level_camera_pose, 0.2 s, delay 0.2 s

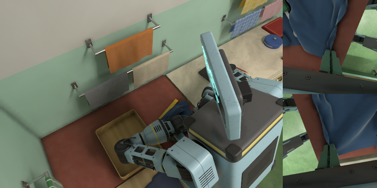R 334 1194 570, 0 100 -1, -53 1 85, 3. L 164 1195 462, 0 100 -1, 54 -1 -84, 3. Base. Camera 1220, -3 83 55, 100 3 0
R584799393500600499447501585003 L541799365500600499554499416003 B500500500

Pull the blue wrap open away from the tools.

R584799393500600499447501585006 L541792366499600499554500416037
